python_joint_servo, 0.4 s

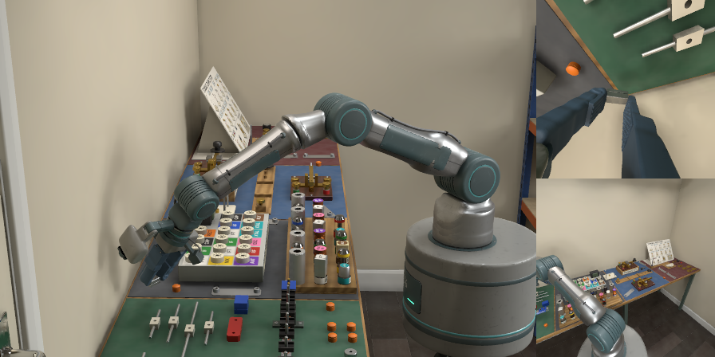R joints -18 57 59 -34 45 87, 832 158 832, 47 -26 -84, 70 69 18, 29. Torso joints 63. Base. Camera 750 1840 1626, -11 -94 -32, -99 12 -1
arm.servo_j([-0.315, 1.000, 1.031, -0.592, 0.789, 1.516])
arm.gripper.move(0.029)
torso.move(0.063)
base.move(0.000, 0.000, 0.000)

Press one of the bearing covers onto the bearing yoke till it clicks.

arm.servo_j([-0.273, 0.743, 1.275, -0.547, 0.722, 1.357])
arm.gripper.move(0.000)
